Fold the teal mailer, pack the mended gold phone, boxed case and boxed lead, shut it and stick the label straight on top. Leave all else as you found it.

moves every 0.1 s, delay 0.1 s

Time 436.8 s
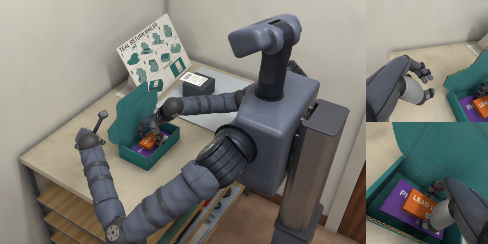C539 R470776559500600500417500556047t514513624i524575625m506576625r490543556l478541551e563743579 L427747527535577554583500445016t515469624i524438625m506437625r490459566l479461560e461732415

Rt500497500i500504500m500503500
Rt500496500i500504500m500504500
R501500500t501497500i500505500m500505500r500498503l500499504
Rt501500500i500504500m500504500l500499503
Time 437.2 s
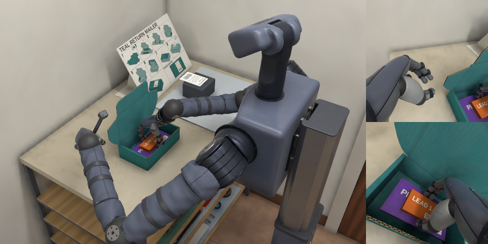C539 R470777559500600500417500556056t514509624i524580625m506580625r490543556l478541551e563744579 L427747527535577554583500445016t515469624i524438625m506437625r490459566l479461560e461732415

R501491500t501502500r500498506l501498505
R501475499l500500503
R505461504500501500500t501508500i500491500m500491500r500499507l501499505
R514455512499501501500t500512500i500488500m500488500
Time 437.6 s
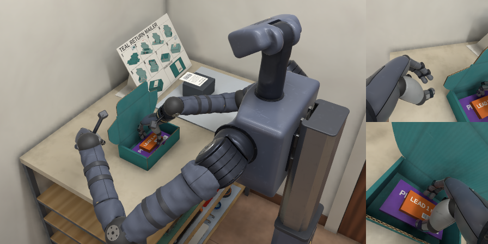C539 R470772559500600500417500556058t515510624i524583625m506583625r490541562l478540556e562743580 L427747527535577554583500445016t515469624i524438625m506437625r490459566l479461560e461732415

R523461526494500504500t500512500i500488500m500488500r500500503e524485524
R530473540488500507500t500511500i500488500m500488500
R534484551484500510500t500510500i500489500m500489500
R536489556482500512500t500510500i500495500m500495500
